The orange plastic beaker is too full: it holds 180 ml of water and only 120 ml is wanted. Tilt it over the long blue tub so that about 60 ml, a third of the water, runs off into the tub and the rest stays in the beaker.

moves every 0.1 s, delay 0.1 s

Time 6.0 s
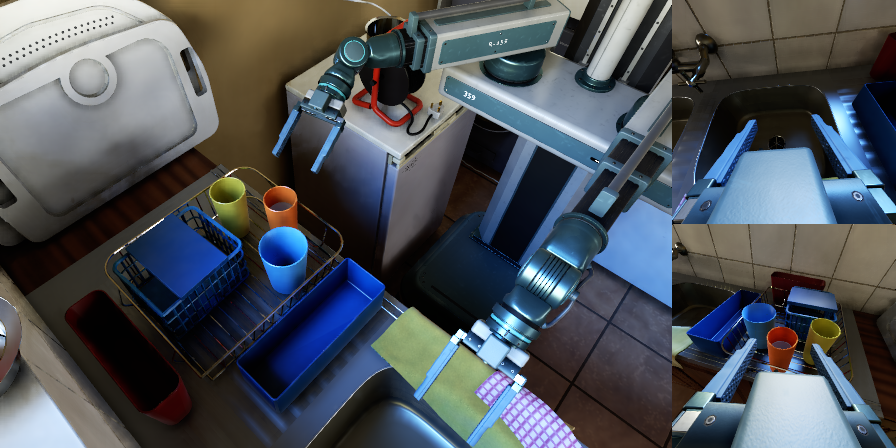C553 R478672415456544422413500549080e530644472 L537680297445557439426500567080e589644354

R501523500e500522500 L501524501e500522500
R501522500e501522500 L501522501e500522500
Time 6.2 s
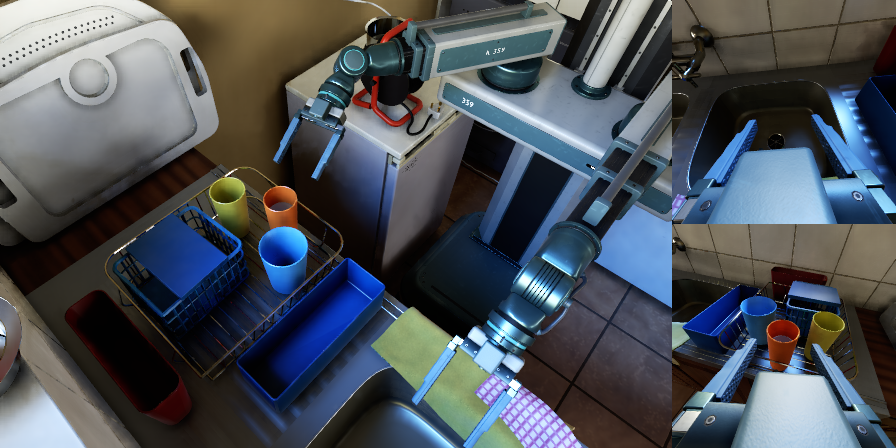C553 R478677415456544422413500549080e530649472 L537685297445557439426500567080e589649354

R501519501e501522501 L500520501e501522501
R501515501e501520501 L501516501e501520501
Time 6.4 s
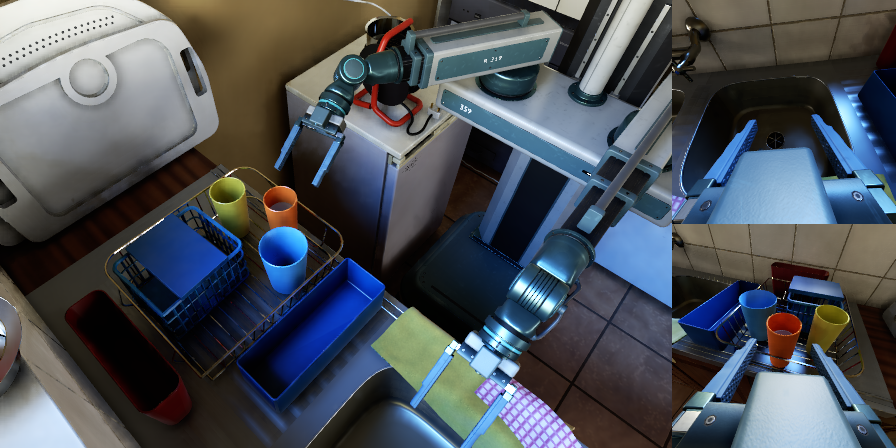C553 R478682415456544422413500549080e530654472 L537690297445557439426500567080e589654354

R501511501e501514501 L501511501e501514501
R501506500e500508500 L501506500e500508500
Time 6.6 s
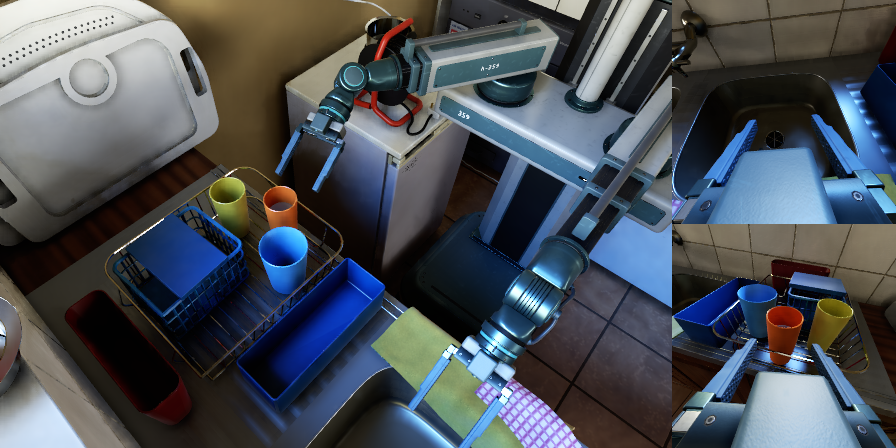C553 R478686415455543421413500550080e530658472 L537694297444556439426500567080e589658354

hold
hold
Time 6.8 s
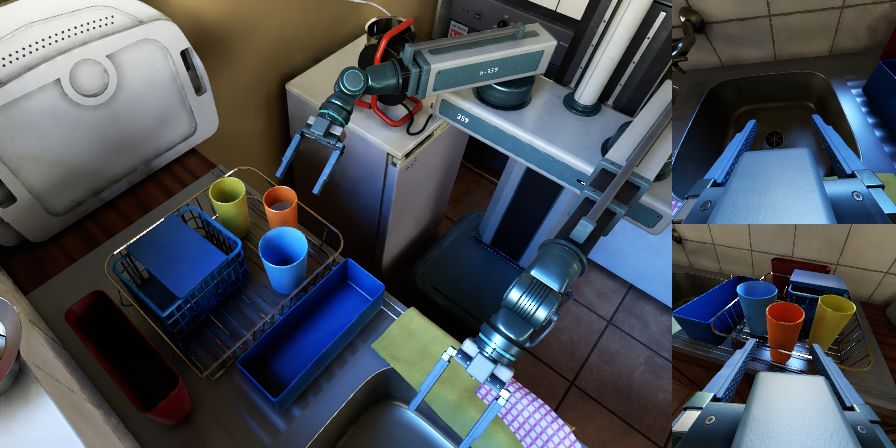C553 R478687415455543421413500549080e530660472 L537696297444556439426500567080e589660354

R501498501
hold
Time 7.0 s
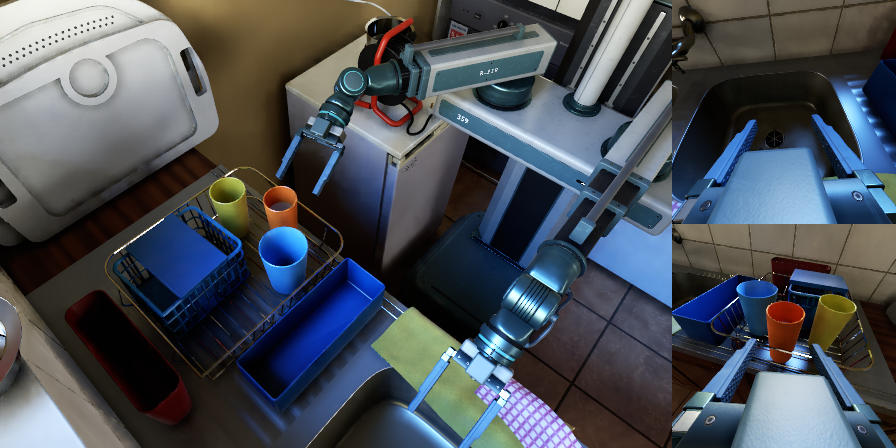C553 R478688415455543421413500549080e530660472 L537696297444556439426500567080e589660354

hold
R497498494
R494499487
R490503478502500499500
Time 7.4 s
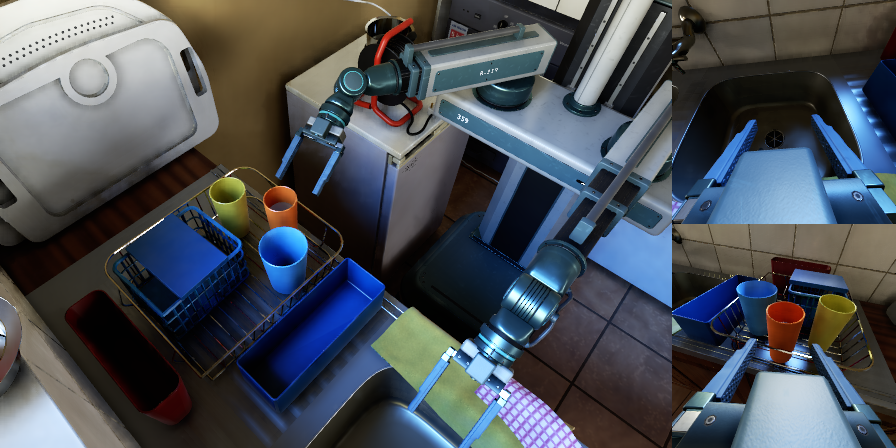C553 R477687414455543421413500550080e529660472 L537696297444556439426500567080e589660354

R487508474504500498500
R486514474507500496500
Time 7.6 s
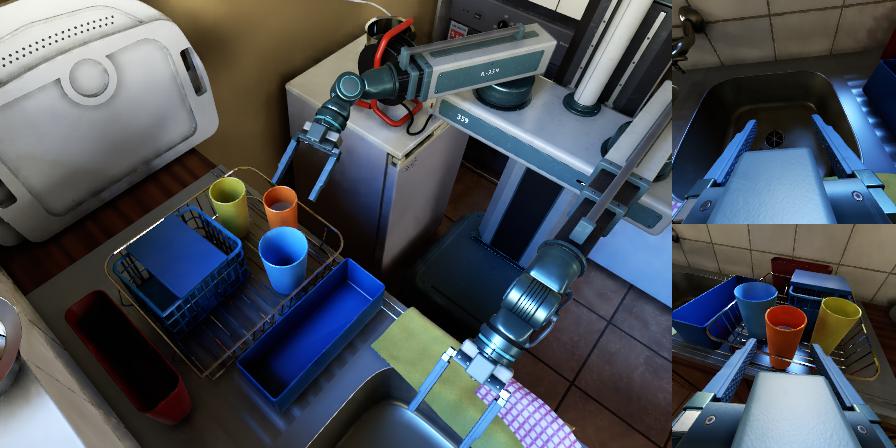C553 R475688410456544422413500550080e527660468 L537696297444556439426500567080e589660354

R488518477509500495500
R491517482509500495500
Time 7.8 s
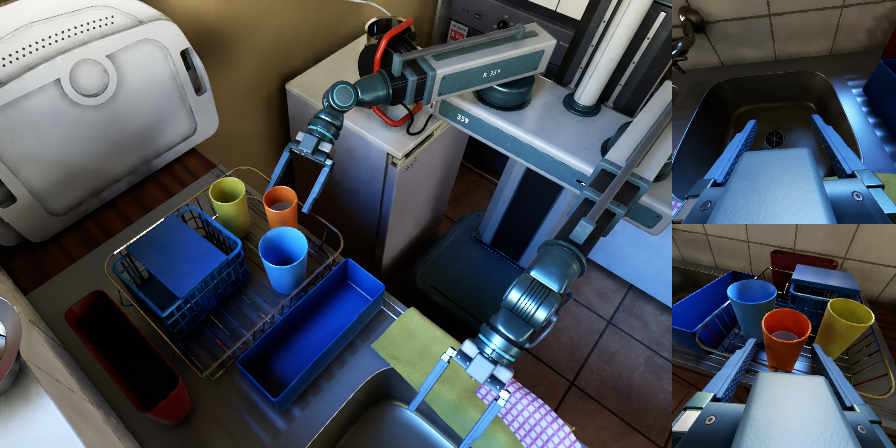C553 R472691404457549424413500549080e522660461 L537696297444556439426500567080e589660354

R493515487508500496500
R495510492506500497500
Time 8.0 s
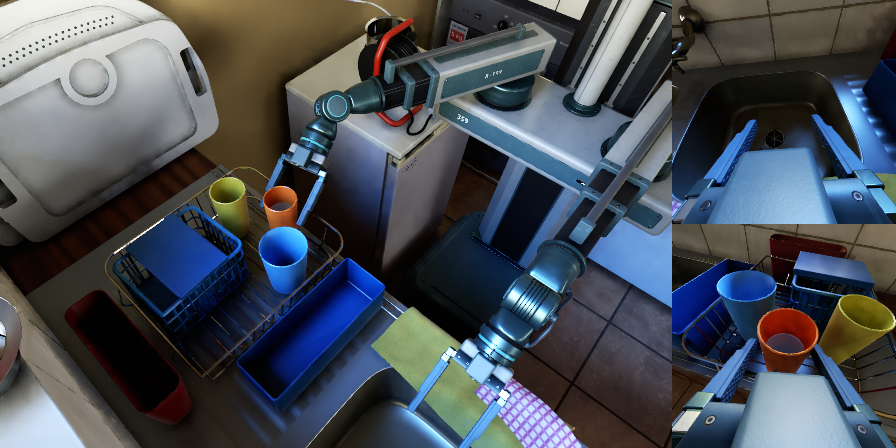C553 R470695399459555428413500549080e518660456 L537696297444556439426500567080e589660354

R498506495503500498500
hold
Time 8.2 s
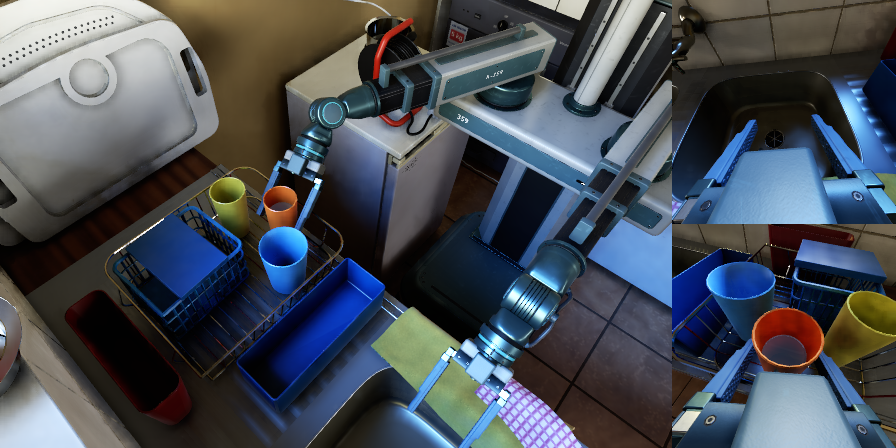C553 R468698397460560430413500549080e516660452 L537696297444556439426500567080e589660354

R501500500
R501499501500500500500
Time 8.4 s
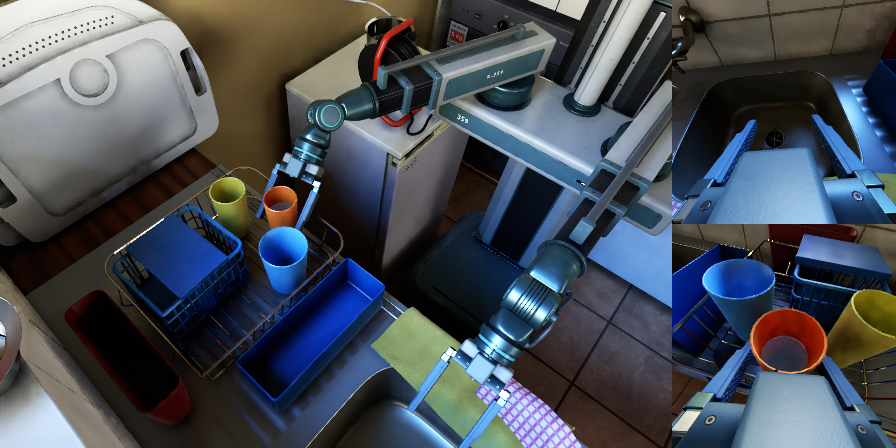C553 R468699397461561431413500549080e515660452 L537696297444556439426500567080e589660354

R500499501500500500460
R500499501500500500460
R501499501500500500460
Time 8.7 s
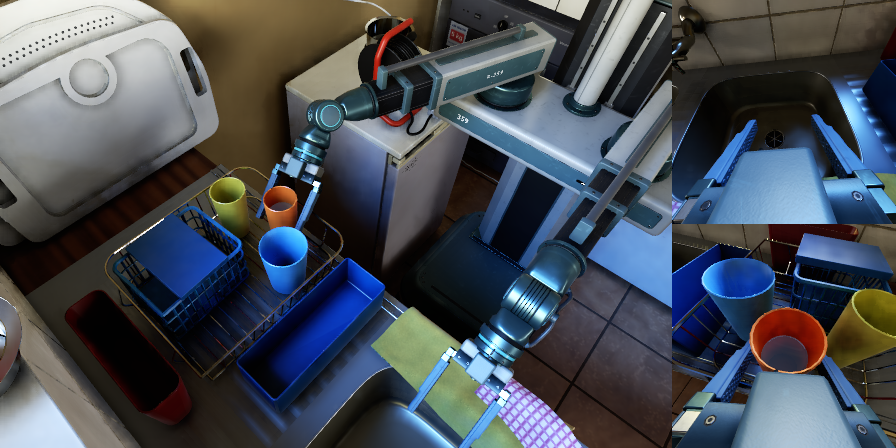C553 R468699397461561431413500549080e515660452 L537696297444556439426500567080e589660354

hold
R501498500500500500460
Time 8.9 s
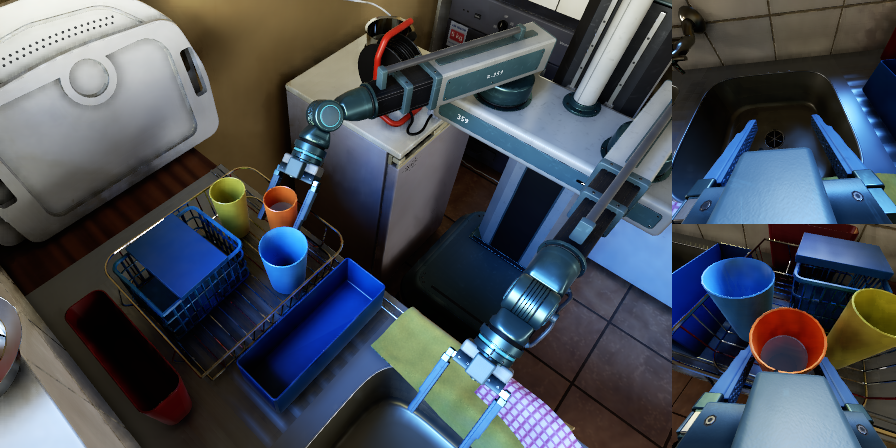C553 R468699397461561431413500549064e515660451 L537696297444556439426500567080e589660354

R501498500500500500490
R501498500500500501490
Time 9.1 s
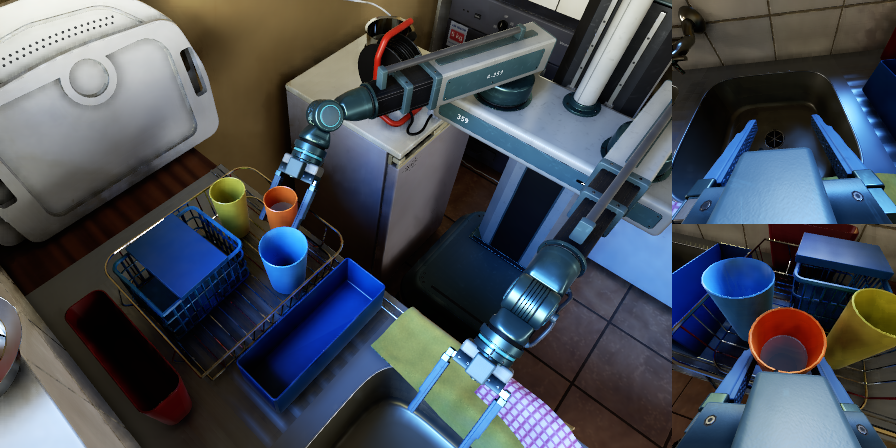C553 R468699397461561431413500549063e515660451 L537696297444556439426500567080e589660354

R501498501500500501490
hold
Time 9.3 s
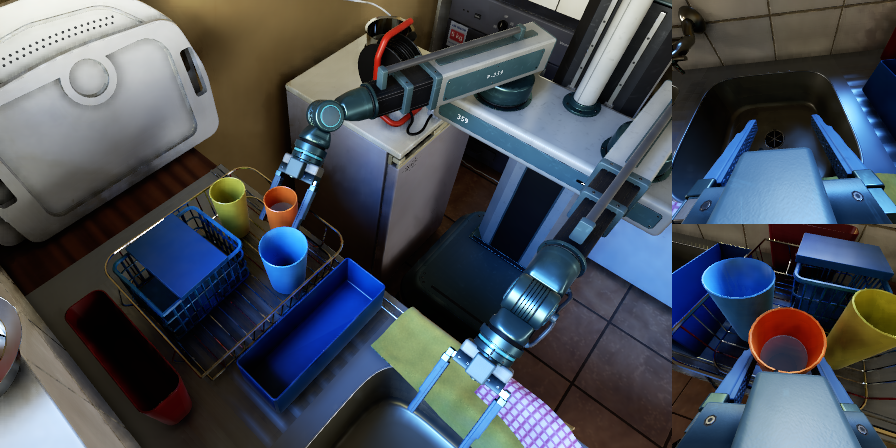C553 R468699397461561431413500549063e515660451 L537696297444556439426500567080e589660354

hold
hold
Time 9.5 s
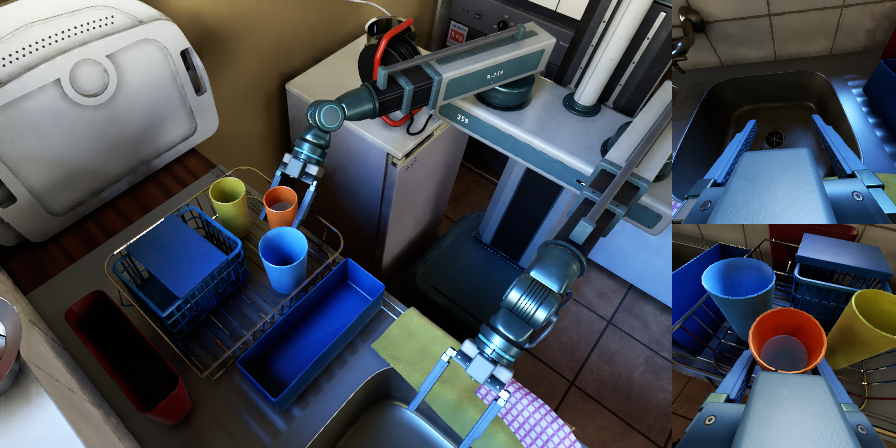C553 R468699397461561431413500549063e515660451 L537696297444556439426500567080e589660354

hold
R501497500 L501497501
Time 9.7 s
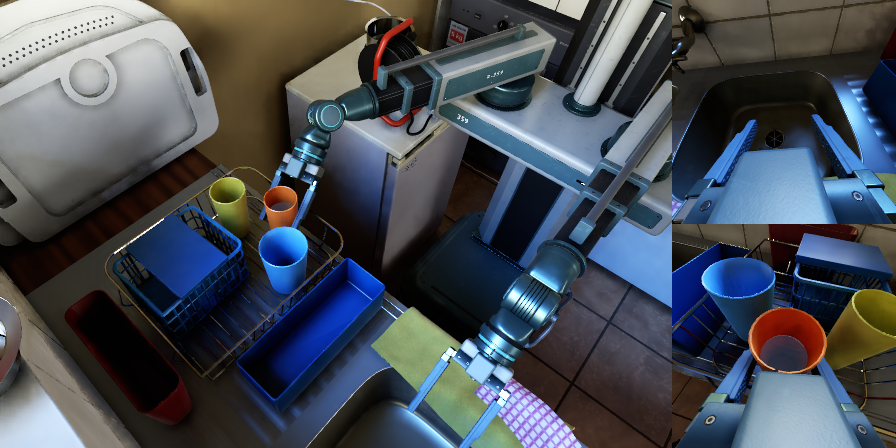C553 R468699397461561431413500549063e515660451 L537696297444556439426500567080e589660354

R501492500e500494500 L501492501e500494500
R501485501e500486500 L501485501e500486499
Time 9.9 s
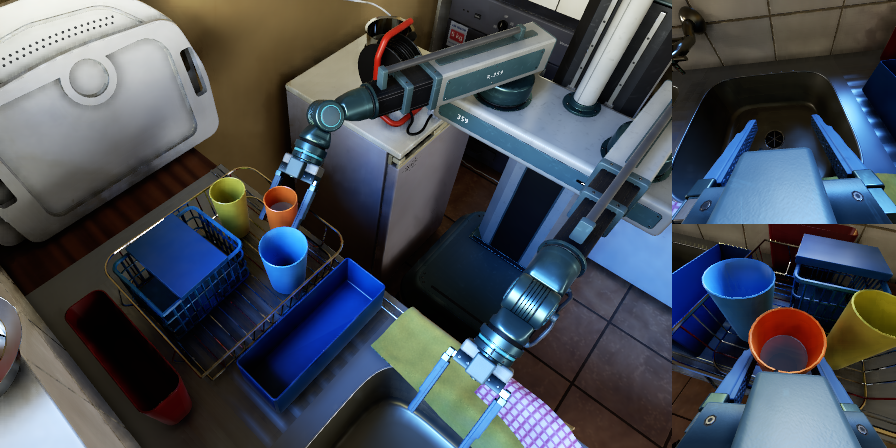C553 R468699397461561431413500549063e515660451 L537695297444556438426500567080e589660354

R501478501e500480500 L501478500e500480500
R501472501e501478502 L501473500e501478500
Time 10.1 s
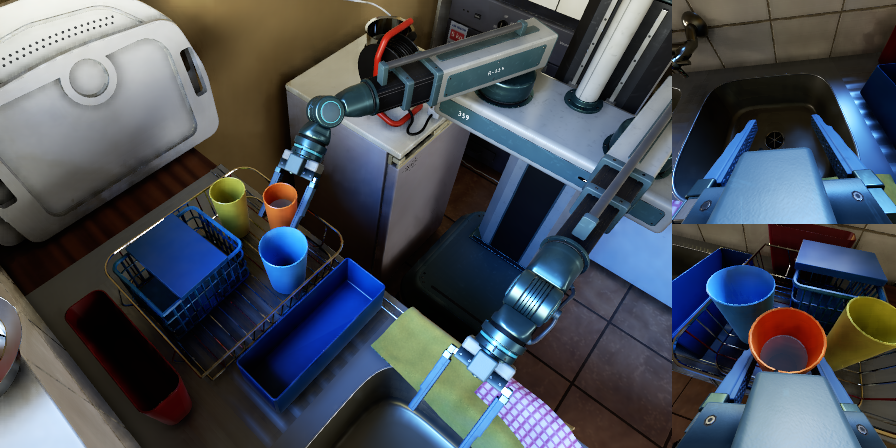C553 R468695397461561431413500549063e515658451 L537692297444556439426500567080e589658354

R501469501e501477502 L501470500e502477501
R501470501e501478502 L501470501e501478501
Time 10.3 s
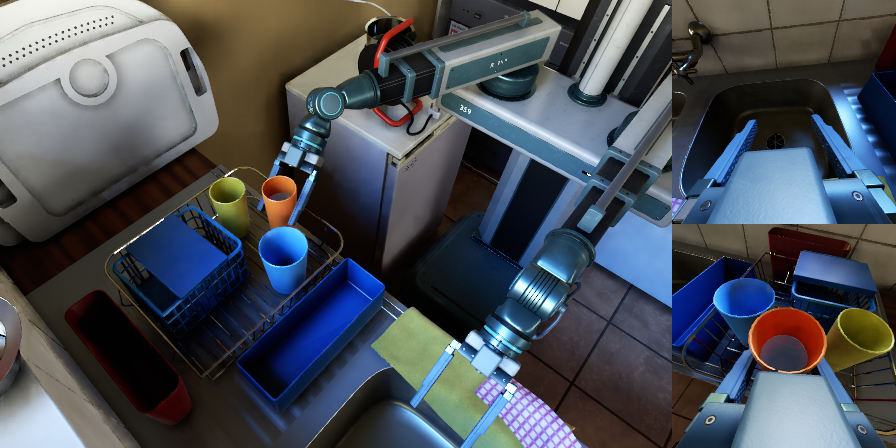C553 R468690397460560431413500549063e515653452 L537687297444555438426500567080e589653354

R501471500e500478501 L501472501e501478501
R501472500e500478500 L501472501e500478501
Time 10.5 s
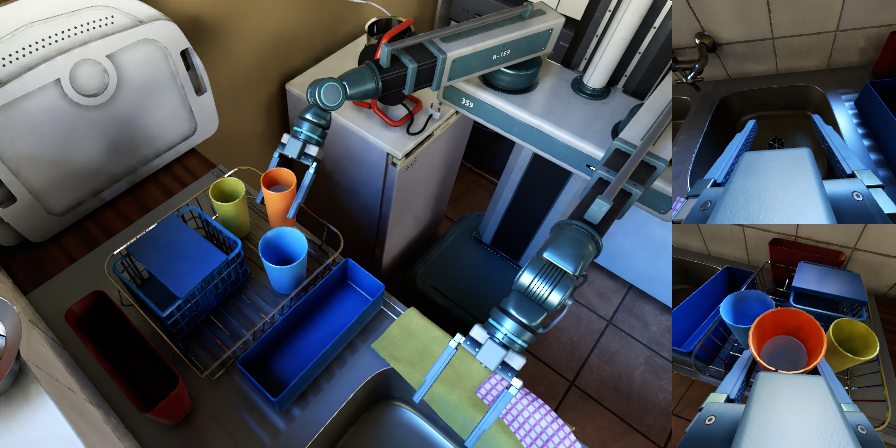C553 R468684397460560430413500549063e516648452 L537681297443554438426500567080e590648355

R501473501e500478500 L501474501e500478500
R501474501e500478500 L501474501e500478500
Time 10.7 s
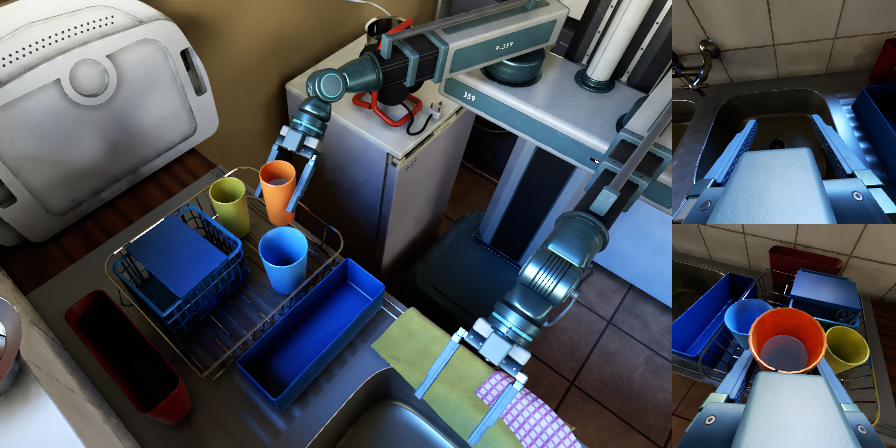C553 R468679397460559430413500549063e516643452 L537676297443554438426500567080e590643355

R501473501e500478500 L501473500e500478500
R501473500e500478500 L501473500e500478500
